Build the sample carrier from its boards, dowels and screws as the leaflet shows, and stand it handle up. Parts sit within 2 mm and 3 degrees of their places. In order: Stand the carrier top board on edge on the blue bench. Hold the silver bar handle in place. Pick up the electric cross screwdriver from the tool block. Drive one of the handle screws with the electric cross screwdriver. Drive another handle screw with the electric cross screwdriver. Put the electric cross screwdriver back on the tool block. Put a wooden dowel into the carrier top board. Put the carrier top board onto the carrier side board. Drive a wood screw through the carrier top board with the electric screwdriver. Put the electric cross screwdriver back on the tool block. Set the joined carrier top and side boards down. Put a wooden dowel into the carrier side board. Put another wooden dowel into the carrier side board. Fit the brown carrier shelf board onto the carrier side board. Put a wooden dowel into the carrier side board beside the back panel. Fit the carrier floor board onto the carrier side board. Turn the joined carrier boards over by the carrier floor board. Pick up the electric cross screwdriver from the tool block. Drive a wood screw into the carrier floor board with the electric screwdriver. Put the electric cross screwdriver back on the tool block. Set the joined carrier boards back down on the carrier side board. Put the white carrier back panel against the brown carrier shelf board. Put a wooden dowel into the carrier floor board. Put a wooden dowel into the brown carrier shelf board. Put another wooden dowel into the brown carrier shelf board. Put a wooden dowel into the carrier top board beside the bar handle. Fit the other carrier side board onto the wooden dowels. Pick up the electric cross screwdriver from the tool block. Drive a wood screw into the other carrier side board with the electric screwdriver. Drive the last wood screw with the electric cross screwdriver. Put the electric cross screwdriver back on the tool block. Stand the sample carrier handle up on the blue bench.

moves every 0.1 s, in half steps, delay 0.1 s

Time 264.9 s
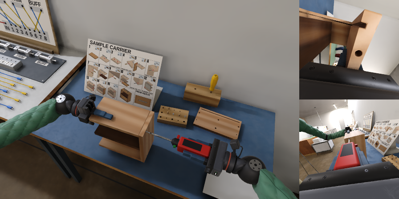C550 R531674345408502540540500592042e639670211 L465676374593499464499400500016e310687323

R483496504
R482496506
R481496505
R479496503
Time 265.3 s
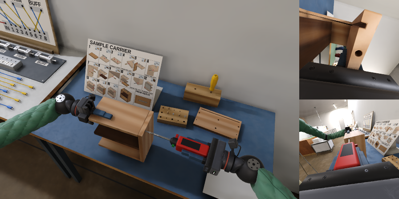C550 R530674346409502540540500591042e639670212 L464676374593499463499400500016e309687323

R478496505
R478496505
R478496505
R476496504
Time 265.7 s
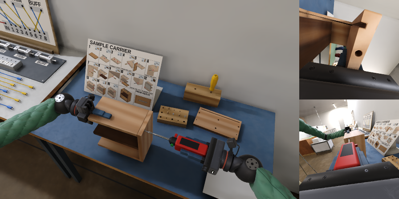C550 R529674346409502541541499591042e639671213 L463676375593499464499400500016e309687323

R475496505
hold
R476496504
R476496504
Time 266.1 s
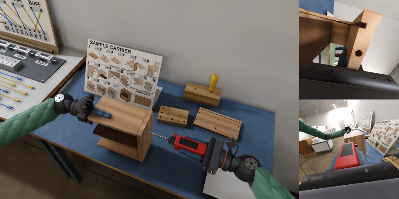C550 R529674346409502541541499591042e638671213 L463676375593499464499400501016e309686323

R475496505
hold
hold
R475496505
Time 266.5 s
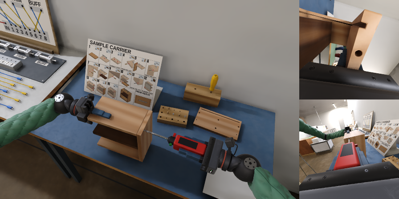C550 R528674347409502541541499591042e638671214 L463676375593499464499400501016e309686323

hold
hold
R476496504
R475496505
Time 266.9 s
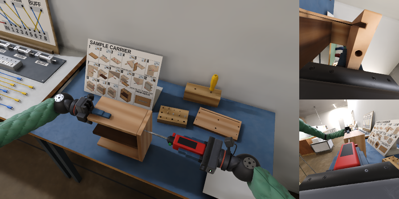C550 R528674347409502541541499591042e638672214 L463676375593499464499400501016e309686323

hold
hold
R475496505
hold
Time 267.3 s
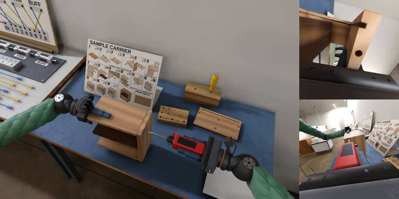C550 R527674347409502541541499591042e638672214 L463676375593499464499400501016e309686323

R475496505
hold
R475496505
hold
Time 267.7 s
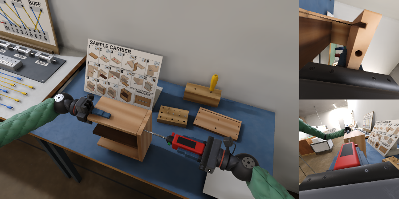C550 R527674347409502541541499591042e638672215 L463676375593499464499400501016e309686322

R475496505
hold
R475496505
hold
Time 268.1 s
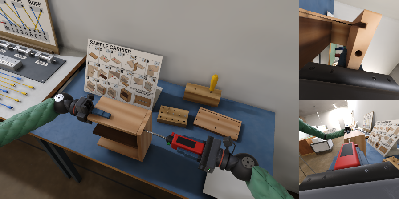C550 R527674347409502540540499591042e638672215 L463676375593499464499400501016e309686323

R473496504
hold
hold
R475496505
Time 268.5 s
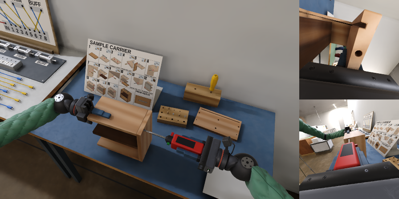C550 R526674348409502541541499591042e638672215 L463676375593499464499400501016e309686323

hold
R475496505
R475496505
R475496505
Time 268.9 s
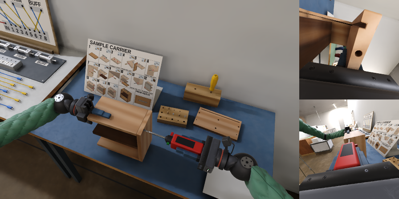C550 R526674348409502541541498591042e638673216 L463676375593499464499400501016e309686322

R475496505
R475496505
R475496505
R475496505
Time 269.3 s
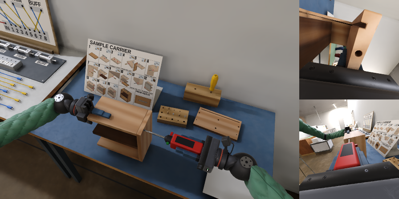C550 R525674348409502541541498591042e638673216 L463676375593499464499400501016e309686322

R475496505
R475496505
hold
hold
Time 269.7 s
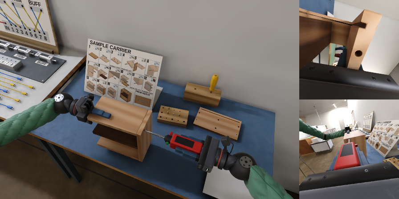C550 R525674348409502541541498591042e638673216 L463676375593499464499400501016e308686322

hold
hold
hold
hold
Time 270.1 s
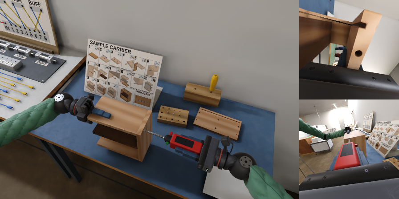C550 R525674348409502540540497591042e638673216 L463676375593499464499400501016e309686323

R475496505
hold
R473496504
hold
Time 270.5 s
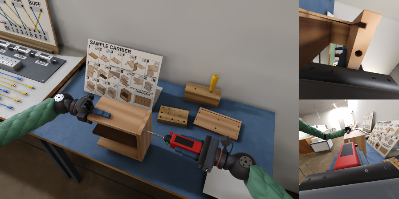C550 R525674348409502541540498591042e638673216 L463676375593499464499400501016e308686323

hold
R474498507
hold
hold
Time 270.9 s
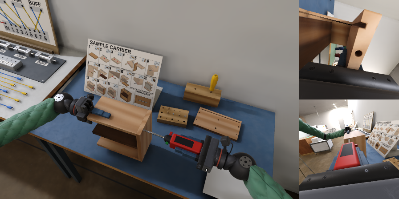C550 R525674348409502540540498591042e637673216 L463676375593499464499400501016e308686323

hold
R482496500
R490496497
R501496493
R513496490
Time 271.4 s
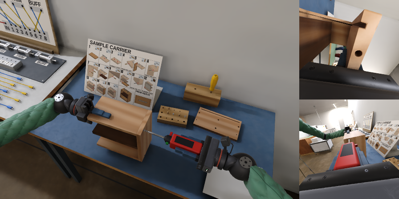C550 R525674348409502541541498591042e638673215 L463676375593499464500400501016e308686323

R528494485
R537494481e501498474
R528496485e498502480
Re497506495
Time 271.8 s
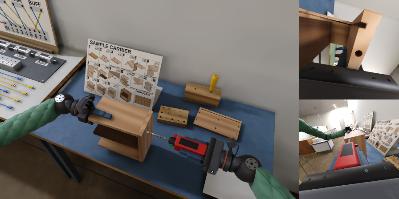C550 R531674345408502540540500592042e638671210 L464676374593499464500400500016e309686323

hold
hold
hold
hold
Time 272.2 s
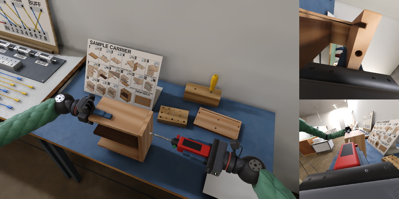C550 R531674345408502540540500592042e638671210 L464675374593500464500400500016e309686323

R503496497
hold
hold
hold
R526496509516496490500
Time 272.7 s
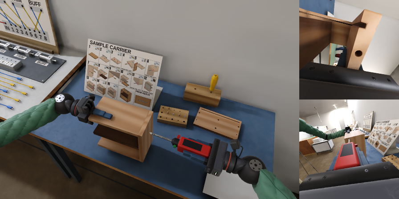C550 R531674345408502540540500592042e638671210 L464675374593500464500400500016e309686323

R548494524532490480500
R544494544541486472500
R526494563550484469500
R512494573555482465500
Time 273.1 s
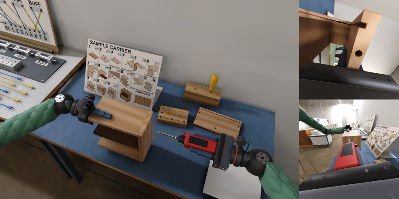C550 R539674351406507534531473591042e637674218 L464675374593500464500400500016e309686323

R511494574555482465500
R512494573552480465500e482516597 L502502494500500500500
R514496571552478465500e482508600
R514496574552476465500
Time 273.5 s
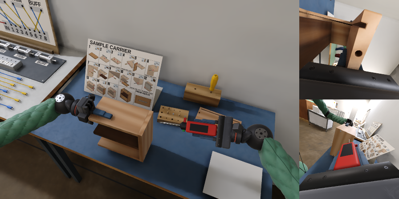C550 R541673367405519525507435576042e633678237 L464675374593500464500400500016e309686323

R515496572551476464500
R514494571548472464500
R515496570548470464500 L506502492
R515496572548468464500 L522498487504500508500
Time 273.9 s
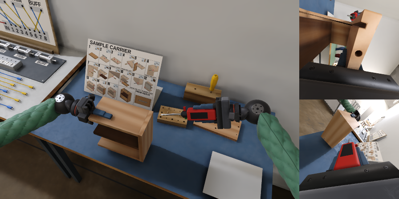C550 R544674383408535517476415546042e628678257 L464675374593500464500400500016e309686323

R518498572545466465500 L538494480507500516500
R518498569541466464500e474464600 L549492476509500520500
R518498572541462464500e472456602 L557492472509500523500
R518496572541460464500 L563494472509500526500
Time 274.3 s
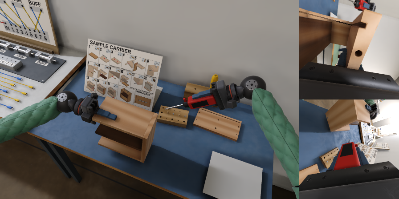C550 R547674399416554509447416509042e623671277 L471674371593512465511401495016e310679333

R518496572538460464500 L567496470511502527500
R519496571534458463500 L571498468513502529500
R519494571532456462500 L575502466511502530500
R521494572531456463500 L579508464513502532500
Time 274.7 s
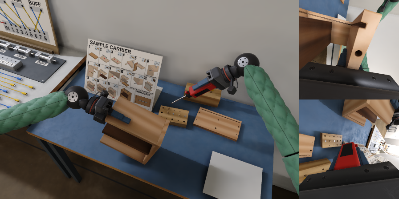C550 R551674414432573501430435469042e616660296 L486672365588535467533406487016e320673350

R522496570528456463500 L579512464512502533500
R522494573525454461500e450428588 L583512463513500534500
R521492575522450458500e442420592 L585512461513500534500
R522492573519452459500e435426587 L582514461513502534500
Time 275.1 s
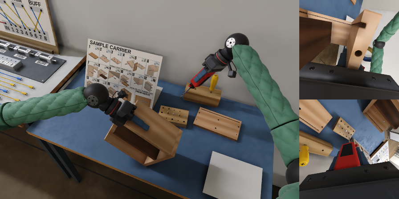C550 R556674431454589497433463436042e607646312 L502674359575559472555420479016e342672367

R524492575517452457500e427428588 L585520461513502534500
R525492576516450456500e421430582 L585526461515502536500
R524496575515452457500e419440573 L579530462513502534500
R520514564512460463500e423464561 L578536463513502534500
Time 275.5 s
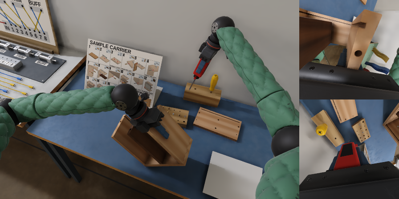C550 R561674447484599496454489412042e594632327 L519678353556580479575440471016e373670381

R515532544509472474500e439486542 L571538465513500532500
R508528522506484484500 L567542467513500529500
L562542469511500527500
L558542471511500525500
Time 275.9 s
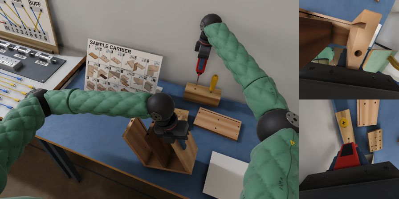C550 R563679456500600499469499405042e589630331 L531685348536592487586462466016e395667386

L553540474509500520500
L548536477509500520500
L539534481509500518500
L531530484507500516500
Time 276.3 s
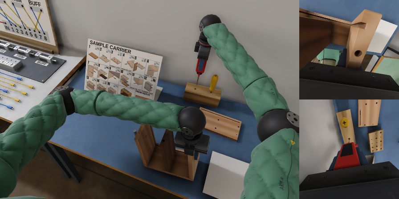C550 R563679455501600500470500405042e589630330 L543696343513599495592486464016e422665387

L527526486505500512500
L516512490503500505500
hold
hold
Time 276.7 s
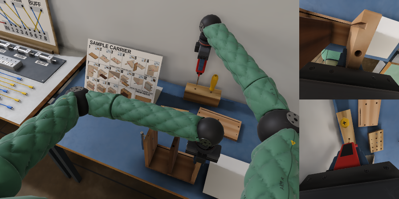C550 R563680455501600500470500405042e589630330 L548701341502600499593497463016e430664385

hold
hold
hold
R496496499
hold
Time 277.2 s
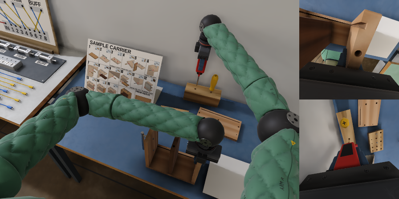C550 R563680455501600500470500405042e589630330 L548701341503600499593497463016e430664385

R494494498
hold
R497494497
hold
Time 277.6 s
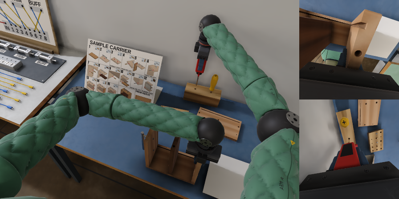C550 R563680456501600500470500405042e589630331 L548701341503600499593497463016e430664385

R497504497
R497520497
R498530496
R500528497
R498528499
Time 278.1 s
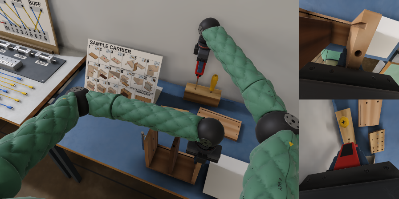C550 R563685455501600500470500405042e589633330 L548701341503600499593497463016e430664385

R497540497
R495552496
R497560497
R498548499
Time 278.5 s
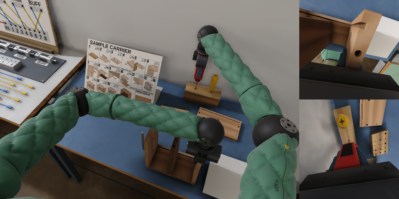C550 R563693455500600500470500405042e588637330 L548701341503600499593497463016e430664385

R498532496e470514514
R498514496500500500514e474504512
hold
hold
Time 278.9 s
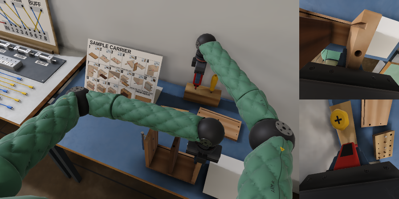C550 R563702455500600500470500405054e587641330 L548701341503600499593497463016e430664385

hold
hold
hold
hold
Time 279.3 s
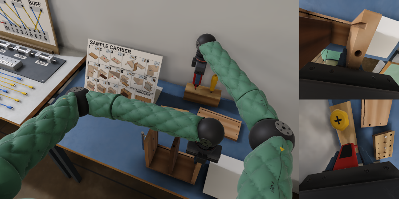C550 R563702455500600500470500405056e587640330 L548701341503600499593497463016e430664385

L503500497502500501500
L505504497503500503500
L504506498
L501504498
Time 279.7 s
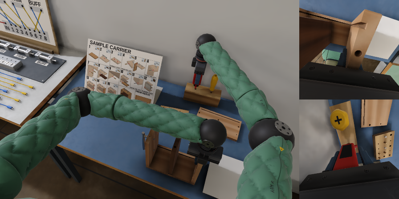C550 R563702455500600499470499405056e587640330 L549702341501600500593499463016e432664385

hold
hold
L498502499
L498504499
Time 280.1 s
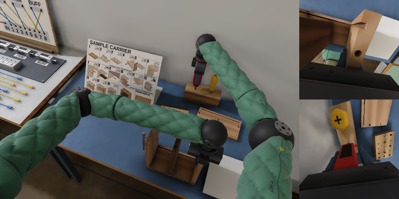C550 R563702455500600499470500405056e586640330 L549703341500600500593500463016e433664385

hold
hold
L498498499500500500500
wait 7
R497450497 L498500499501500498514
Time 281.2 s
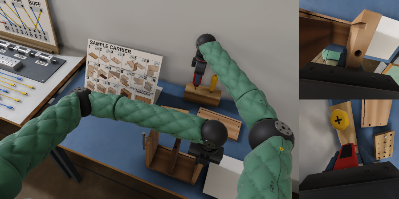C550 R563702455500600499470500405056e586640330 L549703341500600500593500464016e433664385

R498404499 L498502499500500497500
R498378499
R498386493500502500470e490450515
R505402478498506506500e505460504
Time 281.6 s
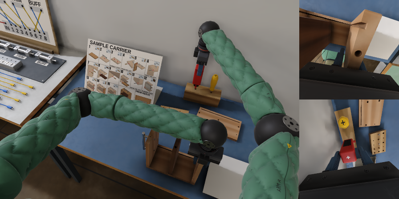C550 R563681455500600500469500405056e589631330 L549703341501600500593499464030e433665385

R517430457494514510500 L496494499
R531478429492522516500 L497462497
R537516411491528521500 L498424499e508442522
R545538399489532525500 L500402497e513410532
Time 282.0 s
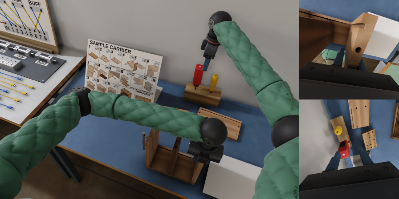C550 R569674443490599496456492410039e602633321 L549696341501600500593499464030e433660387

R543538398489534525500 L498400499e510408529
R541540398488532524500 L489402501e501402527
R538538401488532524500 L478402510e487408525
R538538404488532524500 L459406528e465424523
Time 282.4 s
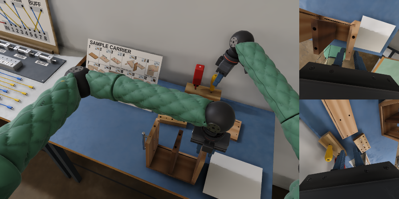C550 R577681425474596494441479422026e614642307 L548678341501600501593499464030e434644392

R542540402488532524500 L441410542500502500500e439412527
R542540402488532524500 L432412550e424410525
R541536404488532524500 L439420545499502502500
R544536404488534524500 L460450526
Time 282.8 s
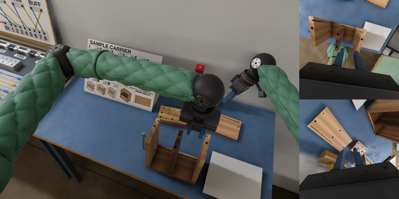C550 R586690405458590494430463439026e627652286 L537660350502600501593499463030e423624397

R544538404489532525500e535534402 L484478510
R544538407489532525500
R544536407488532524500
R543536405488532524500
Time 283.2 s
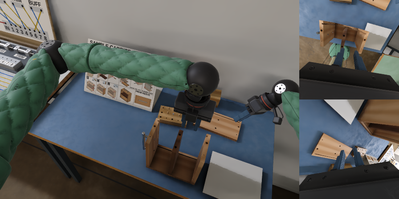C550 R597699383440580500426445463026e638660256 L534655352501600500593499462030e418621398

R543534405489532522500
R541532407491532524500
R544534407489532525500e515502398
R544534409489532522500
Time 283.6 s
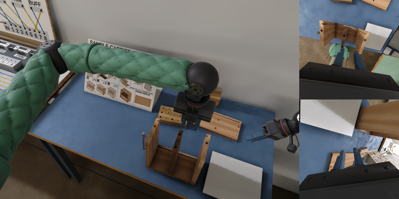C550 R606706364429569510430430484026e642661231 L533655352501600500593499462030e417621398

R547536406489532522500
R546534408491532524500
R547536406489532525500
R544536409488532524500
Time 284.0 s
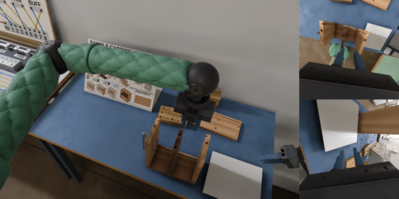C550 R616714345422558523441419505026e644657208 L533656352501600500593499462030e417621398

R539542416489530522500
R516552443493522515500e495500462
R489558475496512507500e493522496
R484540494
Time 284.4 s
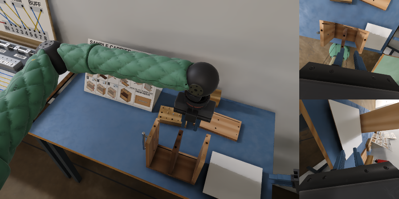C550 R620725333420550533453414519026e644654197 L533655352501600500593499462030e417621398

R493514499499502502500
hold
hold
hold
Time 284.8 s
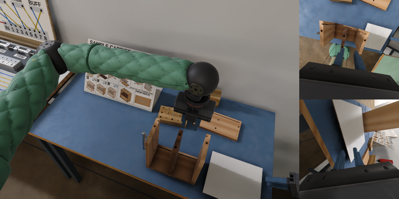C550 R620727333420550533454413520026e644655196 L533656352501600500593499462030e417621398

hold
L496498499
R497494500 L492498501
hold
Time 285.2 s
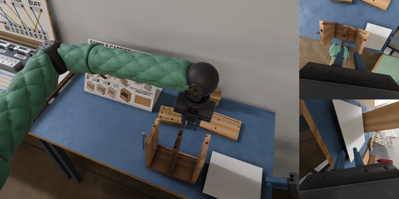C550 R620727333420550533454413520026e644655197 L533656352501600500593499462030e417621398

hold
hold
R485504506
R471512513500498500500
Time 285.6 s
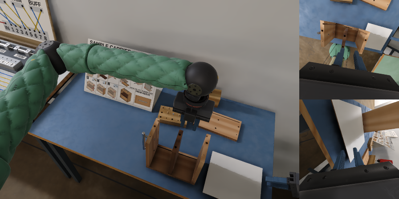C550 R619728333420550533454413520026e643655197 L533656352501600500593499462030e416621398

R466516513
R471512510
R475510508
R478504508502500501500
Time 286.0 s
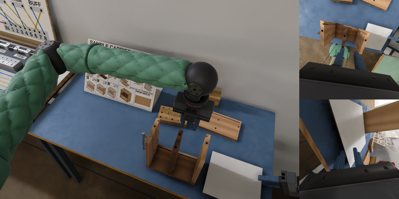C550 R613731336420550533454413519026e642659199 L533656353501600500593499462030e416621398

R485488503505500507500
R493470499505500512500
R497460500507500516500
R494460501507500516500
